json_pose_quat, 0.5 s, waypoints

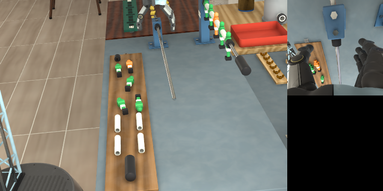R 678 485 128, 0 1 -100, 100 -1 0, 138, tips 0 -82 176, 30 80 179, 0 78 179, -30 80 179. Camera 853 -1587 873, -11 87 -48, 99 9 -8
{"arm": {"position": [0.678, 0.485, 0.128], "rotation": [0.002, -0.712, -0.702, -0.001], "gripper": 0.138, "thumb": [0.000, -0.082, 0.176], "index": [0.030, 0.080, 0.179], "middle": [0.000, 0.078, 0.179], "ring": [-0.030, 0.080, 0.179]}}

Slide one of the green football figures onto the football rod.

{"arm": {"position": [0.669, 0.383, 0.164], "rotation": [0.002, -0.881, -0.474, 0.000], "gripper": 0.105, "thumb": [0.000, -0.068, 0.176], "index": [0.030, 0.059, 0.178], "middle": [0.000, 0.057, 0.178], "ring": [-0.030, 0.060, 0.178]}}
